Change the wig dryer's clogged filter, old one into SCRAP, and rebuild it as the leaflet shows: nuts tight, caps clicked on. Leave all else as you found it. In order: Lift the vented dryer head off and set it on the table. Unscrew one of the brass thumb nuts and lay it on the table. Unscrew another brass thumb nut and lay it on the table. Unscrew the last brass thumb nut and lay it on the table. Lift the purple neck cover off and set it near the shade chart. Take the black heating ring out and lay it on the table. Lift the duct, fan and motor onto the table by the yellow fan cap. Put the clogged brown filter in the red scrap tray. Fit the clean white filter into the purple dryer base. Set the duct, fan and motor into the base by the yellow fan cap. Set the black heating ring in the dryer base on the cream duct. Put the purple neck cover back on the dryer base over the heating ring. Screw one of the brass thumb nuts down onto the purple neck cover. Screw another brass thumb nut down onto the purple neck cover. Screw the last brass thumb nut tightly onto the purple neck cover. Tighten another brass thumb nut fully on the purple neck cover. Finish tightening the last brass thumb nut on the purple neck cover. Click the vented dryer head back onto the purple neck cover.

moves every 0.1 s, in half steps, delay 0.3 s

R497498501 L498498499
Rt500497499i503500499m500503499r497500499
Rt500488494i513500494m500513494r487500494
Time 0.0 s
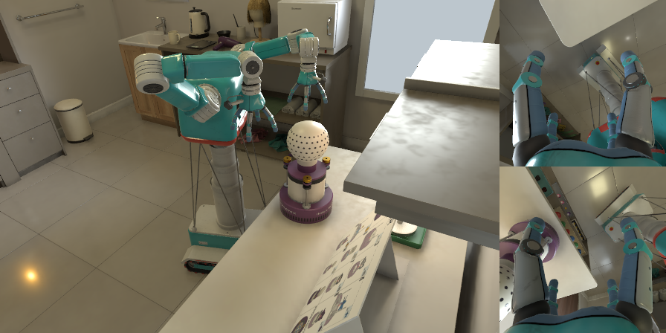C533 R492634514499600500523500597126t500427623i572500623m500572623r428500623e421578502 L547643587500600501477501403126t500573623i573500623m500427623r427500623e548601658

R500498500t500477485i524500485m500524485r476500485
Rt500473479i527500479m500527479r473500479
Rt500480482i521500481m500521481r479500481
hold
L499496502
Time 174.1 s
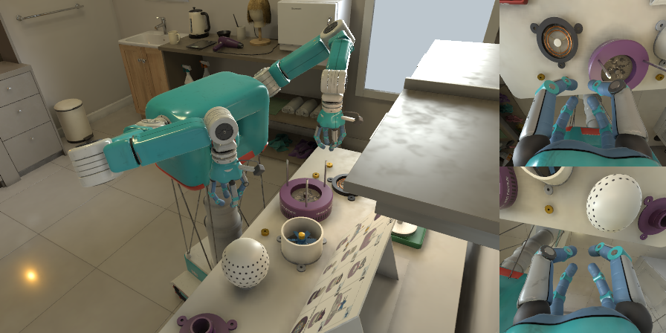C533 R475642432500600500408500460028t500479623i520500623m500521623r479500623e405599417 L549646497500600501514501401026t500519623i520500623m500480623r481500623e568578566

L452498459e470500456
L467498474e479502470
L483498489499500502500e490500487
Le499500497
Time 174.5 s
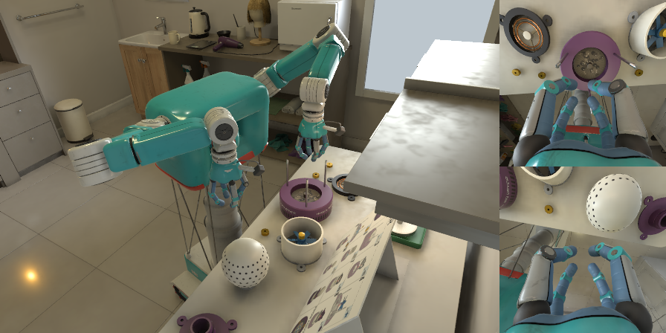C533 R475642432500600500408500460028t500479623i520500623m500521623r479500623e405598418 L534646485500600501514501401026t500519623i520500623m500480623r481500623e559577551

hold
hold
L502520501
L504546501
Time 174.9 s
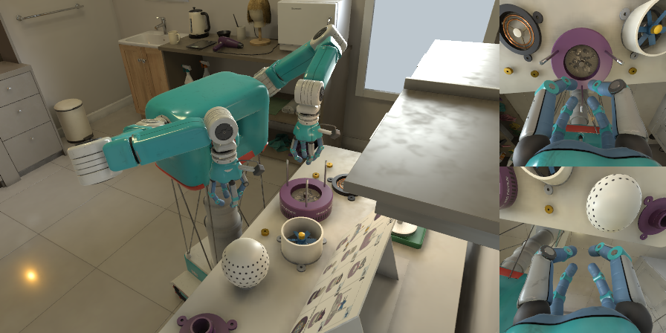C533 R475642432500600500408500460028t500479623i520500623m500521623r479500623e405598418 L532646483499600500514500401026t500519623i520500623m500480623r481500623e558577550

L503568503
L501580503
L499588502
L497588501
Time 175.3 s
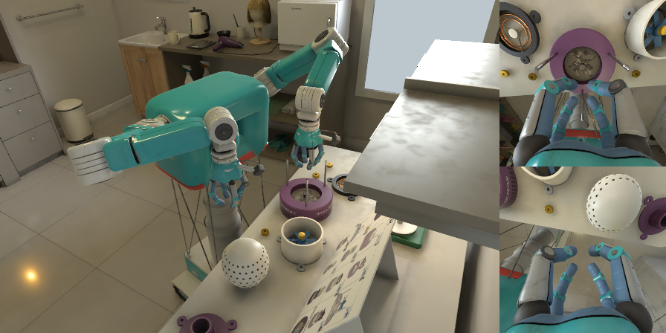C533 R475642432500600500408500460028t500479623i520500623m500521623r479500623e405598418 L533655483499600500514500401026t500519623i520500623m500480623r481500623e560581548

L499574502
L499560502
L499542502
L497528501
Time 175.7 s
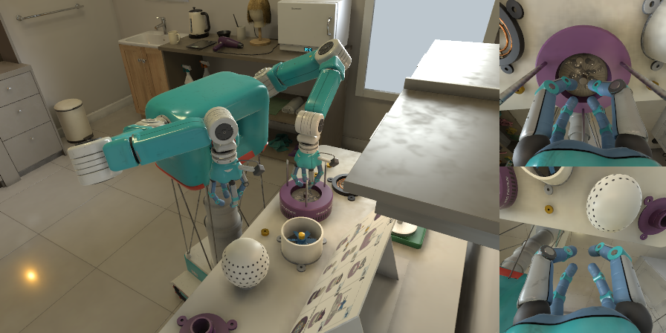C533 R475642432500600500408500460028t500479623i520500623m500521623r479500623e405598418 L533674483499600500514501401026t500519623i520500623m500480623r481500623e562590543

L498512499
L499502502
hold
hold
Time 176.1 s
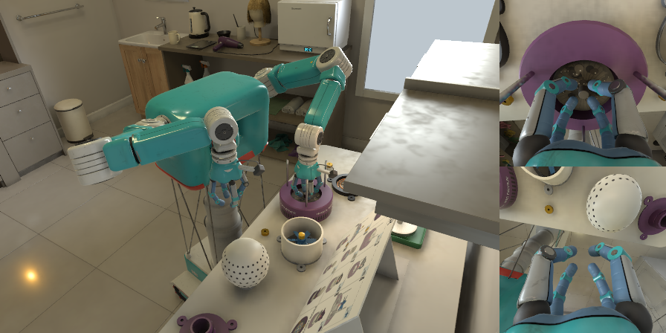C533 R475642432500600500408500460028t500479623i520500623m500521623r479500623e405598418 L533681483499600500514500401026t500519623i520500623m500480623r481500623e562593541

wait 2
L497498501t500496500i495500500m500505500r504500500
L496498500
Lt500496500i495500500r504500500
Lt500496500i494500500m500505500r505500500
Lt500496500i495500500m500505500r505500500
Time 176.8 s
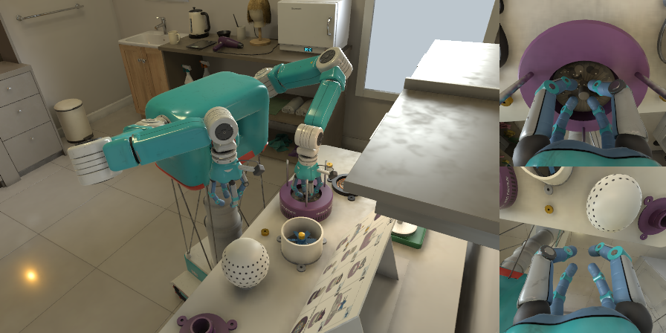C533 R475642432500600500408500460028t500479623i520500623m500521623r479500623e405598418 L533681484499600500514500401023t500518623i518500623m500482623r482500623e562593541

Lt500496500i494500499m500505500r505500500
Lt500501500i499500499m500505500r500500499
Lt500490494i483500490m500516491r516500491
Lt500479486i469500477m500529477r530500478
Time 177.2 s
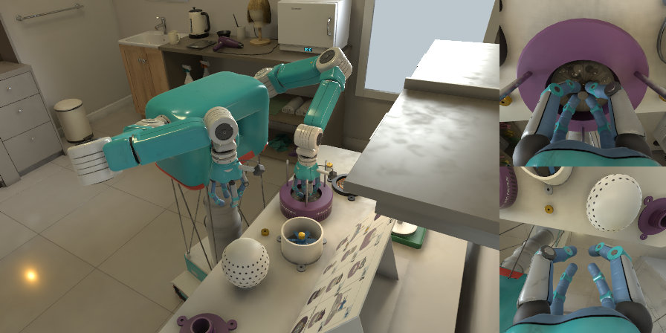C533 R475642432500600500408500460028t500479623i520500623m500521623r479500623e405598418 L532681483499600500514500401013t500513623i513500624m500487624r487500624e562593541

Lt500472478i461500464m500537464r538500465
Lt500473479i463500465r537500466
L498492499i463500466m500535467r536500467e494490500
L497472501t500474480e493480506
L497446501
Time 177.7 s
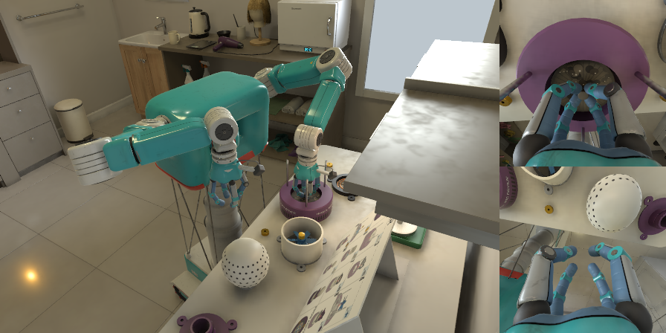C533 R475642432500600500408500460028t500479623i520500623m500521623r479500623e405598418 L533682484499600500514500401009t500512622i511500623m500490622r488500622e562593541

L497426501
L500412500
L499388502
L503382503
